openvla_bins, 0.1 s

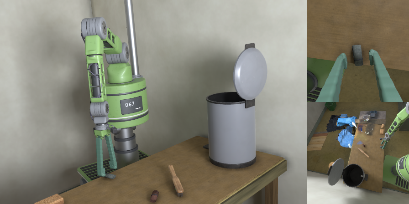R -234 341 1647, 9 97 23, -53 24 -82, 71. Camera 739, -8 -97 -23

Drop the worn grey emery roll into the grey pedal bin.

128 132 130 128 128 128 130
